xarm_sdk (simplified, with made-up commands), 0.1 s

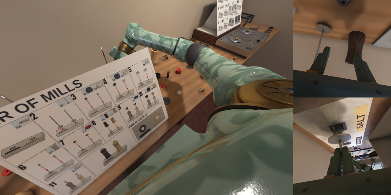R 565 -157 93, -5 77 -64, -100 -7 0, 4. L 528 254 92, 75 -14 -64, 19 98 0, 50. Base. Head -39 53. Camera 148 -46 427, 47 -38 -80, -63 -78 0
right.set_servo_cartesian([564.5, -157.1, 92.8, -180.0, 50.3, -86.0])
right.set_gripper_position(31)
left.set_servo_cartesian([527.8, 253.9, 92.5, -179.9, 50.1, 169.4])
left.set_gripper_position(387)
base.move(0.0, 0.0, 0.0)
head.move(-38.8, 53.0)

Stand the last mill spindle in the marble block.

right.set_servo_cartesian([563.8, -158.6, 94.1, -180.0, 50.3, -86.1])
right.set_gripper_position(0)
left.set_servo_cartesian([527.7, 254.0, 92.6, -179.9, 50.1, 169.4])
base.move(0.0, -0.2, 0.0)
